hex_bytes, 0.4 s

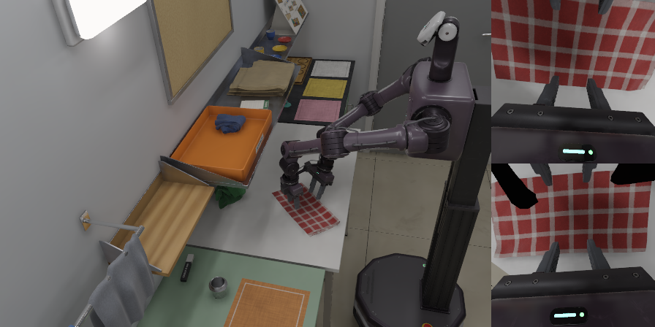R 200 1269 1459, -31 94 -16, -45 0 89, 46. L 101 1270 1408, 7 100 3, 45 -1 -89, 46. Base. Camera 1324, -5 59 80, 100 8 0

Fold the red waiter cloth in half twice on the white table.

8107BF8D47D77A98648ED7DF8168DE81380085B8D1800800800
